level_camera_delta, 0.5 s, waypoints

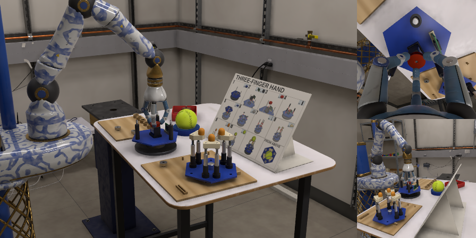R -97 538 1614, -2 100 0, 83 2 -56, 34, tips 0 -24 146, 21 12 146, -22 12 146. Base. Camera 650, 0 31 95, 100 1 0

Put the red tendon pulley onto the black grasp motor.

R500500500500500500523t500488500i510506500m491506500 B500500500
